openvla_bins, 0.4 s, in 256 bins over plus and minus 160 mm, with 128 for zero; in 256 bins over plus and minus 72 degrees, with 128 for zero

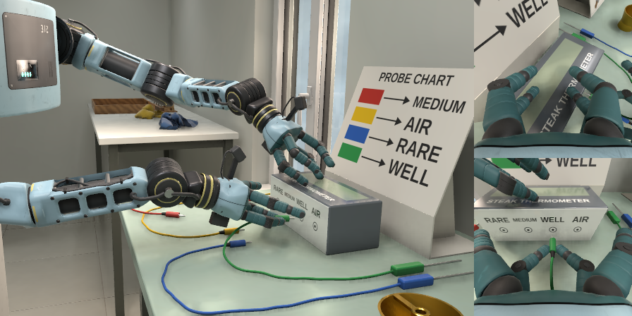R 77 95 850, 89 25 38, 34 19 -92, 112, tips 19 -92 115, 19 92 115, -19 11 130, -19 -12 129. L 156 24 913, 62 71 -34, -60 16 -78, 46, tips 19 31 131, 19 -31 131, -19 -31 131, -19 31 131. Base. Camera 326, 1 -98 -20

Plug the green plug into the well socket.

132 128 129 128 128 128 255 128 128 128 128 128 128 128 128 128 128 128 128 128 128 128 128 128 128 106 128 128 128 128 128 128 128 128 128 128 128 128 128 128 128
